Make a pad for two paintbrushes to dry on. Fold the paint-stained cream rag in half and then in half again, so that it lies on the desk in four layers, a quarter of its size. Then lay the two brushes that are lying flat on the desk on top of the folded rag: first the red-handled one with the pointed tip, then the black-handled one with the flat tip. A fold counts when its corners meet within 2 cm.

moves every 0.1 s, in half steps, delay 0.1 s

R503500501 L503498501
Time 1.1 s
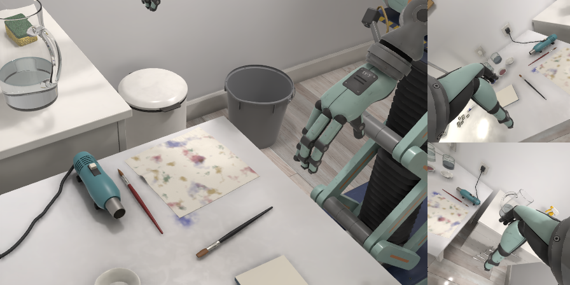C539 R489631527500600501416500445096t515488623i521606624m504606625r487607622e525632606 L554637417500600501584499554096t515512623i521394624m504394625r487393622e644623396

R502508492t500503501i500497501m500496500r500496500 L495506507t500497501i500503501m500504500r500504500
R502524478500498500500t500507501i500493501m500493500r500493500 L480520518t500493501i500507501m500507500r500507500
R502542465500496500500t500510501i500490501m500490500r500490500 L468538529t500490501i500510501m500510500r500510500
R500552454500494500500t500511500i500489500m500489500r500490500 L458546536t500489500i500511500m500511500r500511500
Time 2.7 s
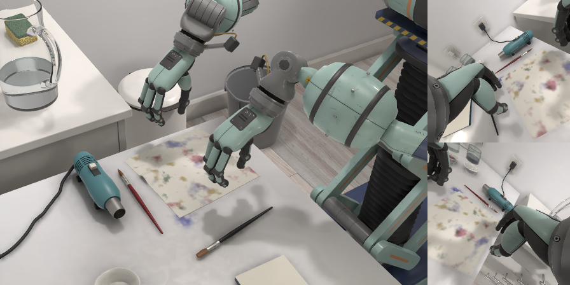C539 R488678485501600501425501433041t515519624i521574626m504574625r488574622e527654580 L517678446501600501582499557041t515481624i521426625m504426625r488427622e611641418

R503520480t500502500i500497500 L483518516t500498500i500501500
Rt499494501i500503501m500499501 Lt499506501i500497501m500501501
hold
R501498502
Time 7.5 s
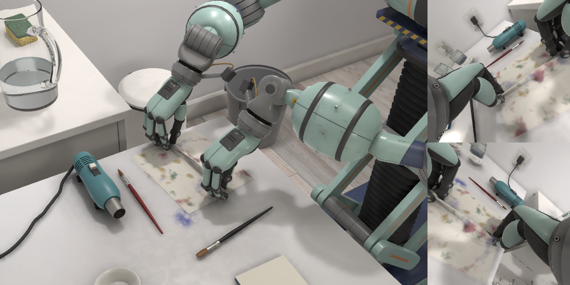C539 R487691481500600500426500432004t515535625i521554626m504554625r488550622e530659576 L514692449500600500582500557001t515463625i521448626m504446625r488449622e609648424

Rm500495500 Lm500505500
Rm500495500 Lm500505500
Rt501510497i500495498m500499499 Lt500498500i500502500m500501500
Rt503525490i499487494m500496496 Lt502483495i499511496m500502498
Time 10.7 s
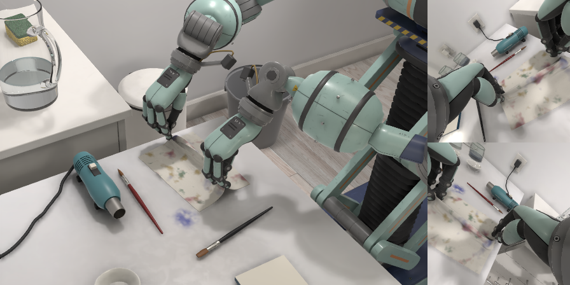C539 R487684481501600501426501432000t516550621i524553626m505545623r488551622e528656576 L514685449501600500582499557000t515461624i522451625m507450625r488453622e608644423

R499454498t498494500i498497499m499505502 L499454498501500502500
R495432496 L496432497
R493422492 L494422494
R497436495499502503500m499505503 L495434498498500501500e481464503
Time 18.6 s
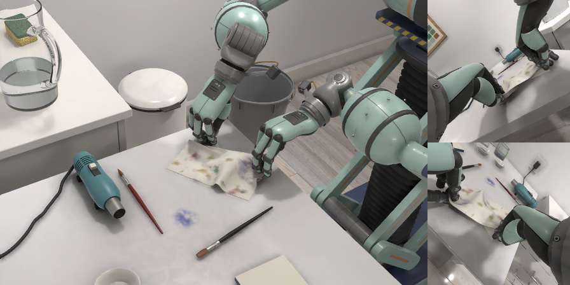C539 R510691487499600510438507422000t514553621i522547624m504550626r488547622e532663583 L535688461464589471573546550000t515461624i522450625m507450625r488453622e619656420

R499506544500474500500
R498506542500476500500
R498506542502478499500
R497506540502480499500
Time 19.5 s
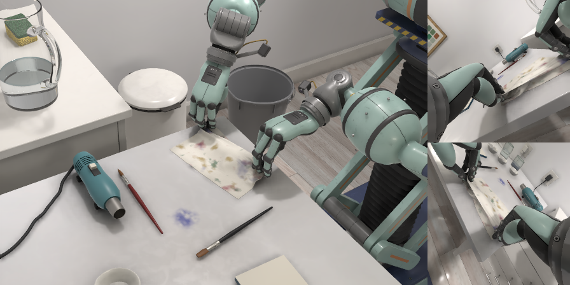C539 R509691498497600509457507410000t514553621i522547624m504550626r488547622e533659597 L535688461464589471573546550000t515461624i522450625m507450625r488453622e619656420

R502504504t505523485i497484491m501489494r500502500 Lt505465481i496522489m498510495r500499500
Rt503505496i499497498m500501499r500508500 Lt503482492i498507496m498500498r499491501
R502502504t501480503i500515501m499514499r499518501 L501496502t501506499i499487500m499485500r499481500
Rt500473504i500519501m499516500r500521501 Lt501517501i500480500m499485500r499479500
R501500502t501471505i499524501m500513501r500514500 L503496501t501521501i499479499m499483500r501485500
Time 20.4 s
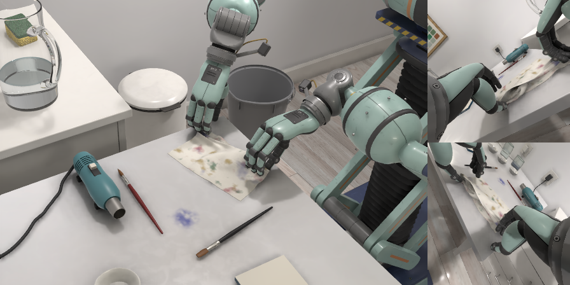C539 R509691499497599510457508410034t515524624i520574624m504571625r488571622e533658597 L535688461464589471573546550036t515479624i521427625m504428625r488429621e619656419

R499464503498502501500i499504501 L508468507514496483500m500501500
R494454494496510500500i501494501 L503458501518494479500
R489454483495520498500i502491501 L494458494520494478500e481470499
R479462470493524499500i502491501 L483466484520494478500
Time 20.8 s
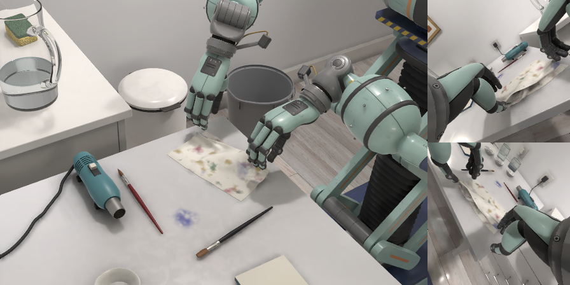C539 R509685498497600508454506411038t515523624i519580625m504572625r487571622e531657596 L536682462474594478576534555034t515478624i521428626m504429626r488428621e617653419

R469474460493524499500i501495500 L472478478520494478500
R465490453495520498500 L468496474520494478500
R464502451495518498500 L466506471519494481500
R470506457496514500500 L469510471514496483500
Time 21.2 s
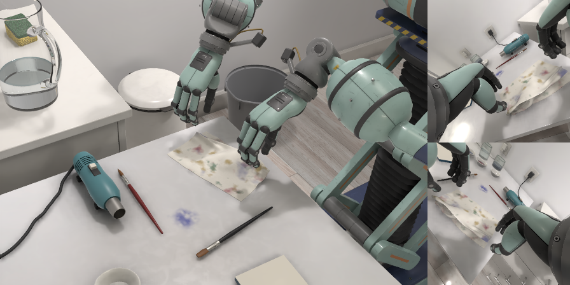C539 R501680489500600504439503421034t515523624i521571625m504572625r487571622e529657584 L530678457493600494577509563034t515478624i521429626m504429626r488428621e613648420

R477504467496510500500 L478508480509496488500
R489500483 L491502491506498494500
R498500496498502501500
L503498501
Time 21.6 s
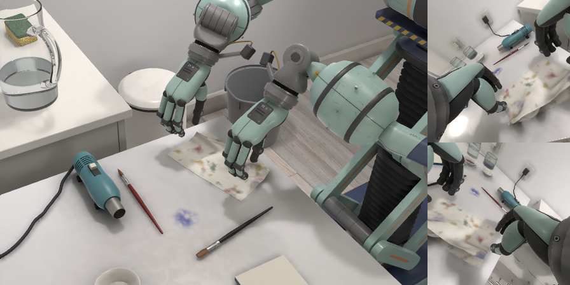C539 R497681483501600501434502425034t515523624i521571625m504572625r487571622e529658579 L526680454501600501576499565034t515478624i521429626m504429626r488428621e612647421

hold
hold
hold
R495506487500492500500 L503510496498492501500
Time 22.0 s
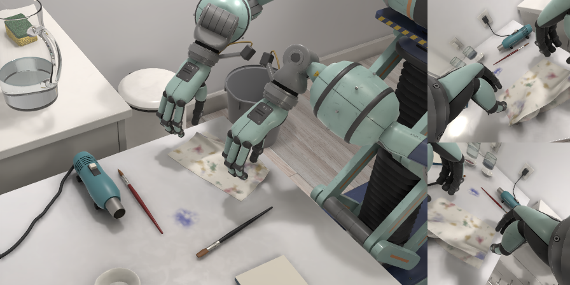C539 R497681483500600501434501425034t515523624i521571625m504572625r487571622e529658579 L526680454501600501576499565034t515478624i521429626m504429626r488428621e612647421

R490518473498486501500 L502524492498484501500
R490528473498486501500 L501536490500486500500
R493534483500492500500 L502540495500492500500
R498530492500496500500 L502534499500496500500e498512508
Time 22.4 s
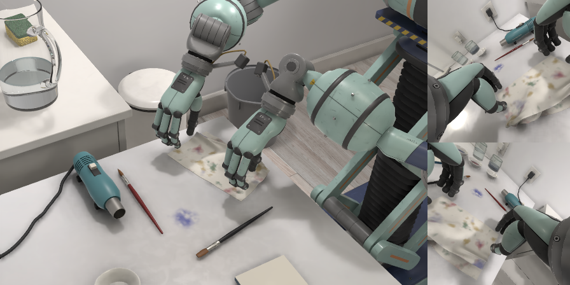C539 R494686478500600501440501420034t515523624i521571625m504572625r487571622e529658576 L526686452501600500570499571034t515478624i521429626m504429626r488428621e612650422

R504520498 L503526501e497506506
R504510503 L503512501
hold
hold
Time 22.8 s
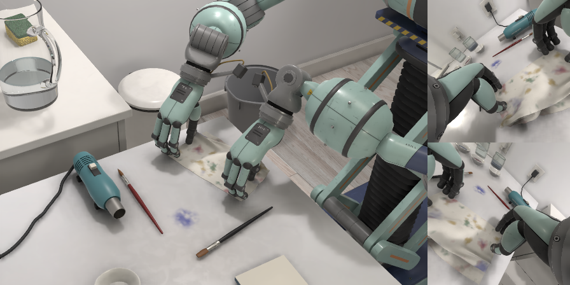C539 R494690477500600501441501419034t515523624i521571625m504572625r487571622e531660576 L526691452501600500569499572034t515478624i521429626m504429626r488428621e613652423

hold
L501500502
R503502501 L501504502
R503506501 L503506501
R503508501 L503506501
R501506502 L503508501
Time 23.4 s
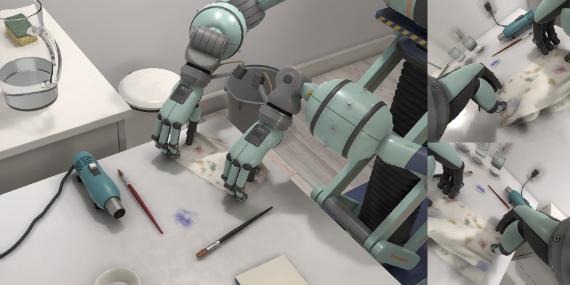C539 R494691477500600500441501419034t515523624i521571625m504572625r487571622e531660576 L526692452500600500570499572034t515478624i521429626m504429625r488428621e613652423

R502508504
R502510504m499500500 L504508503i501500499
hold
L503508501m500499500
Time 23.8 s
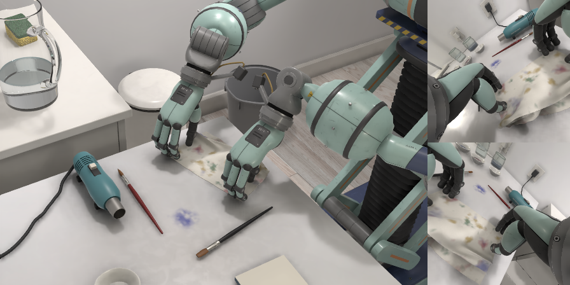C539 R494691477500600500441500419033t515523624i521571625m504571625r487571622e531661576 L526692452500600500569500572033t515478624i521429625m504429625r488428621e613652423

R501510502 L503508501
Lt500497500m500501500r500503500
Rt500503500i500498500m500497500r500496500 Lt501487497i499506499m500504499r500505500
Rt500504500i500496500m500496500r500495500 Lt502473492i499514497m500508498
Rm500496500r500495500 L503510501t504463485i499521494m500511497r500503500
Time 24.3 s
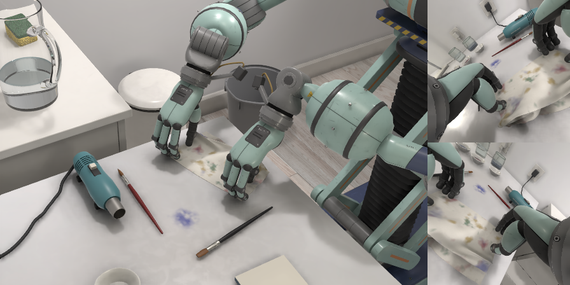C539 R494691477500600500441500419032t515523624i521570625m504570625r487569622e531661576 L526692452500600500570500572024t515471623i521432624m504432624r488432621e613652423

Rt500504500i500496500m500496500r500495500 Li499518494m500510497r500503500
Rt500504500i500496500m500496500r500495500 L503506501t502483492i500513496m500508498r500505500
Rt500504500m500496500r500495500 L503508501t502484492i500514495m500506499r500506500
Rt500504500i500496500m500496500r500495500 Lt502483492i500516495m500506499r500505500
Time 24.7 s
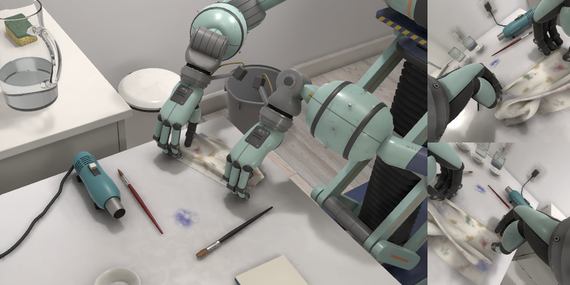C539 R494691477500600500441500419023t515527624i521565625m504565625r487563622e531661576 L526693452500600500570500572000t517452617i521440623m504442622r488436621e613653423

Rt500505500i500496500m500496500r500495500 L503510501t502482491i499517494m500506499r500504500
Rm500496500r500494500 Lt502481490i498518493m500507498r500504500
Rt501505500i500496500m500496500r500494500 Lt502480489i498519493r500504500
R501512502t501505500i500496500m500496500r500494500 Li498520492m501506498
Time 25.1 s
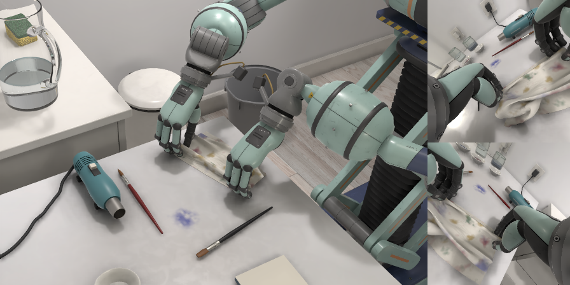C539 R494691477500600500441500419015t514530624i521560625m504560625r487557622e531661576 L526692452499600500570500572000t518451618i521440624m504446622r488442621e613653423

Rt501505500m500496500r500494500 Lt502479489m501506498r500503500
R501510502t500505500i500496500m500496500r500494500 Lt502478488i499521492m501507498
Rt500505500i500496500m500496500r500495500
Rt500506500m500496500 Li499522491r500502500
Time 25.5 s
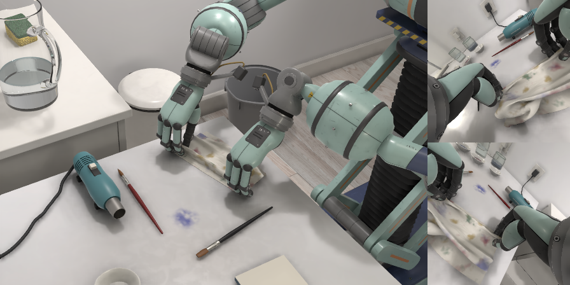C539 R495691477500600500441500419006t515535625i521556625m504555625r487549622e531661576 L526692452499600500569501572000t518451619i522441625m504447623r488445621e613653423

Rt501506500i500496500m500496500 L502510504t501477486m500506497r500502500
Rt501506499i500496500m500495500 Lt500476486i495522491m500505498r500502500
R501512502t501508499i500496500m500495500
Rt500503499i500495499m500495500 Lt500476486i495523490r500501500
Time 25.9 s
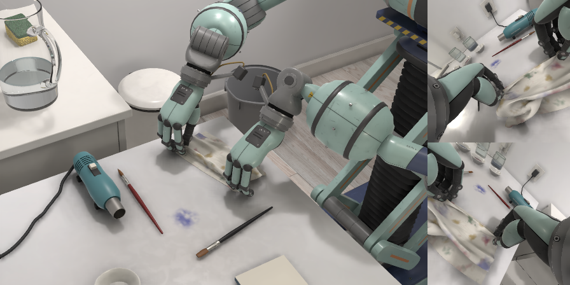C539 R494691477500600500441500419000t515538625i521552626m504551626r487547622e531661576 L526692452499600500570500572000t518451620i521441625m504453621r488448621e613653423

Ri500494499 Lr500501500
R501510502t502519493i499490496m501495497 Lt502475485i499525489
R502510504t504534485i498483492m501491495 Lm500503499r500501500
Rt506545476i497477488m502488493
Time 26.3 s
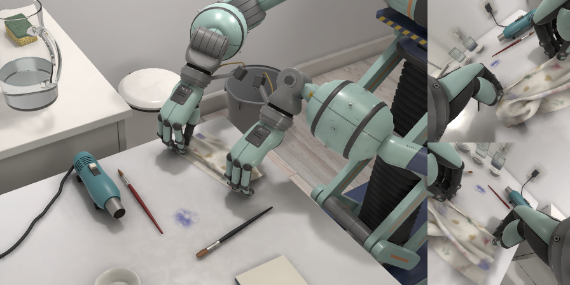C539 R494691477500600500441500419000t515537625i522550626m504549626r487547622e531661576 L526692452499600500569500572000t519451620i522441625m504453621r488448621e613653423

L503510501r500501500
R499510503
Ri498475487
Rt506542476i497474487
Rm503489494 Lt500474485
hold
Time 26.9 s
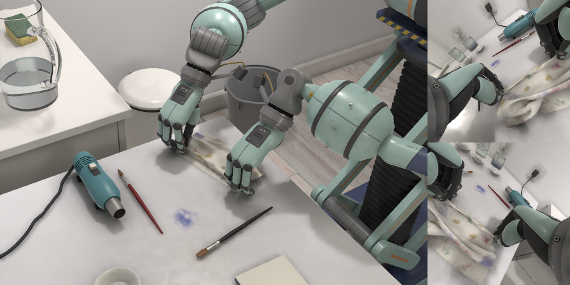C539 R494691477500600500441500419000t515540625i521552626m502547625r487547622e531661576 L526692452499600500569500572000t520451620i524441625m504454621r488449621e613653423

Rt505543476 Lm500502499
Rt505543476m502488493 Lt500474484i496526489r500501500
R503508501 L503508501
R503496501 L503496501m501502500
R503480501 L502482499i498527488r500501500
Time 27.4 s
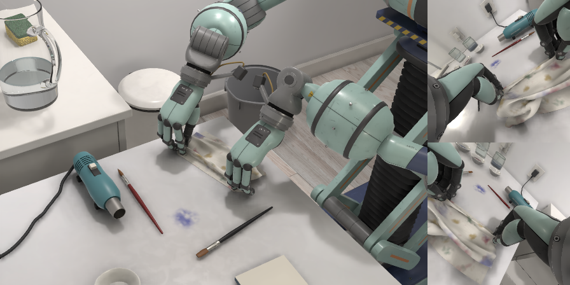C539 R494691477500600500441500419000t516541625i522552626m504548625r487547622e531661576 L526692452499600500570500572000t518451620i521440626m504455620r488450622e613653423

R501462502502500499500 L502464499501500497500
R501454502 L503454501m500503499
R503470501 L504470503t501473483
hold
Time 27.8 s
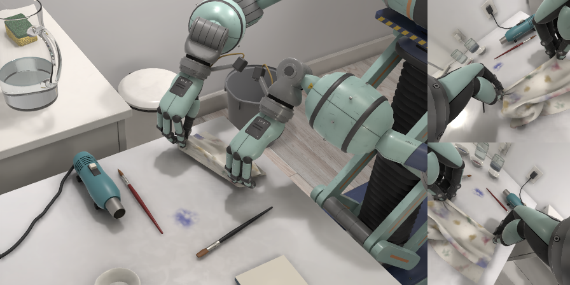C539 R494685477501600501441501419000t516541625i522552626m503548626r487547622e529658575 L526686452501600501570499572000t520451621i523441626m505455621r488451622e612650422

L501498502r500501500
hold
hold
R504494503 L504496503
